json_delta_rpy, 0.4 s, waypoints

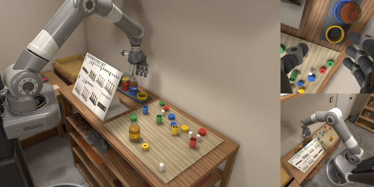R 656 245 187, 5 3 -100, 83 56 6, 76, tips 0 -51 176, 30 48 178, 0 48 178, -30 48 178. Base. Camera 140 -897 796, 37 78 -50, 91 -42 1

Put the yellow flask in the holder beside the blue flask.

{"arm": {"position": {"x": -49.6, "y": -134.3, "z": 7.9}, "rotation": {"roll": -0.3, "pitch": 0.6, "yaw": -0.5}, "thumb": {"thumb_x": 0.0, "thumb_y": 0.0, "thumb_z": -0.5}, "index": {"index_x": 0.0, "index_y": 0.0, "index_z": -0.5}, "middle": {"middle_x": 0.0, "middle_y": 0.3, "middle_z": 0.0}, "ring": {"ring_x": 0.0, "ring_y": -0.1, "ring_z": -0.4}}}
